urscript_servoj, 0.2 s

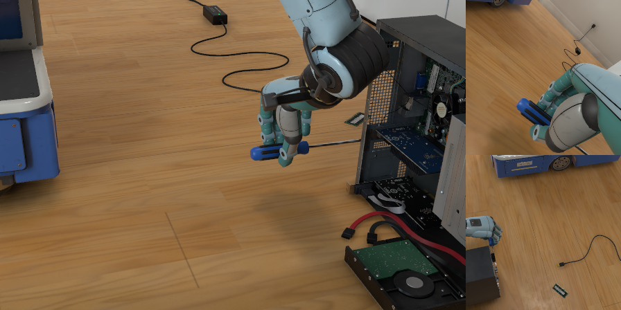R joints -60 106 9 30 43 69 -154, 443 610 93, -18 6 -98, -98 -7 18, 19, tips 18 38 148, 25 75 149, 4 74 150, -15 72 145, -33 71 130. Camera 1283 236 573, -83 29 -47, 32 95 3
servoj([-1.0557, 1.8483, 0.1646, 0.5271, 0.7546, 1.2066, -2.6808])
rq_move(213)
set_thumb([0.018, 0.038, 0.148])
set_index([0.025, 0.075, 0.149])
set_middle([0.004, 0.074, 0.150])
set_ring([-0.015, 0.072, 0.145])
set_little([-0.033, 0.071, 0.130])

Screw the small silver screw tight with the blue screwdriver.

servoj([-1.0556, 1.8557, 0.1571, 0.5182, 0.7528, 1.2122, -2.6750])
rq_move(247)
set_thumb([0.018, 0.051, 0.144])
set_index([0.025, 0.068, 0.147])
set_middle([0.004, 0.070, 0.148])
set_ring([-0.015, 0.070, 0.144])
